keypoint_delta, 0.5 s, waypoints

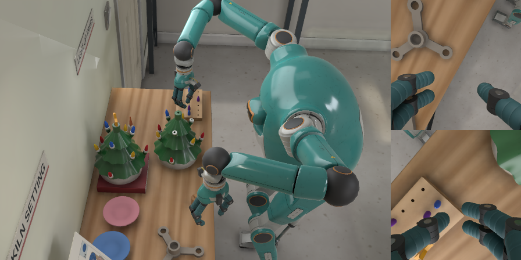R 4 1167 1344, 4 100 -4, -68 0 -73, 13, tips 0 -16 145, 12 14 146, -12 15 146. L 86 1081 754, 0 100 0, 92 0 40, 48, tips 0 33 146, 12 -32 147, -12 -32 147. Base. Camera 1282, 3 70 71, 100 -4 0

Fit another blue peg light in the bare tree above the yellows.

R525546527495500511485500509t500499500i500500500m500499500 L498500500503500502503501501t500500500i500500500m500500500 B500500500
